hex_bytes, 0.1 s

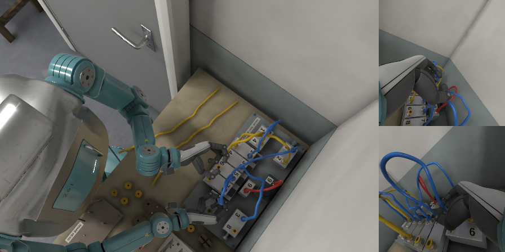R 91 1307 107, 57 24 78, 81 0 -59, 0, tips 18 36 106, 19 54 108, 6 44 73. L 87 1118 171, 79 32 -52, -55 0 -84, 11, tips 17 -28 107, 17 -66 108, 6 -43 74. Base. Camera 1406, -1 97 26, 100 1 0

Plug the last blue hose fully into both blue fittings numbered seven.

7E1800807800800800FFF800800800800800800800800800800800800800800800E09800800800800800800800800800800800800
